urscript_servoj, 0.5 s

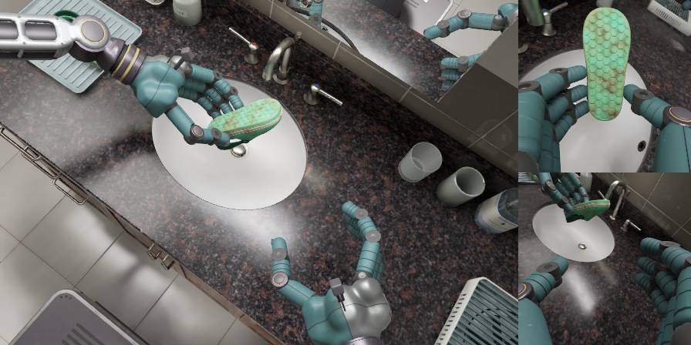R joints 35 30 2 108 73 50 -71, 759 -318 1043, 63 65 -41, 77 -57 28, 128, tips 0 -82 232, 37 74 234, 0 74 234, -37 74 234. L joints 36 65 45 80 -1 36 21, 880 18 944, 27 -81 -52, -83 -47 30, 61, tips 0 47 232, 37 -42 235, 0 -42 235, -37 -39 234. Torso joints 74. Camera 484 -267 1911, 33 13 -93, 58 -81 9
servoj([0.6160, 0.5239, 0.0364, 1.8830, 1.2818, 0.8715, -1.2371]) # right
rq_move(93) # right
set_thumb([0.000, -0.082, 0.232]) # right
set_index([0.037, 0.074, 0.234]) # right
set_middle([0.000, 0.074, 0.234]) # right
set_ring([-0.037, 0.074, 0.234]) # right
servoj([0.6209, 1.1369, 0.7892, 1.3899, -0.0152, 0.6203, 0.3683]) # left
rq_move(178) # left
set_thumb([0.000, 0.047, 0.232]) # left
set_index([0.037, -0.042, 0.235]) # left
set_middle([0.000, -0.042, 0.235]) # left
set_ring([-0.037, -0.039, 0.234]) # left
set_torso([0.074])

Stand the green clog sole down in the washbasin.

servoj([0.6208, 0.5524, 0.0517, 1.8601, 1.2595, 0.9287, -1.2513]) # right
rq_move(99) # right
set_thumb([0.000, -0.078, 0.232]) # right
set_index([0.037, 0.075, 0.234]) # right
set_middle([0.000, 0.075, 0.234]) # right
set_ring([-0.037, 0.075, 0.234]) # right
servoj([0.8040, 1.2336, 0.9849, 1.4019, 0.1661, 0.8790, 0.3243]) # left
rq_move(197) # left
set_thumb([0.000, 0.031, 0.227]) # left
set_index([0.037, -0.033, 0.232]) # left
set_middle([0.000, -0.032, 0.232]) # left
set_ring([-0.037, -0.032, 0.233]) # left
set_torso([0.076])
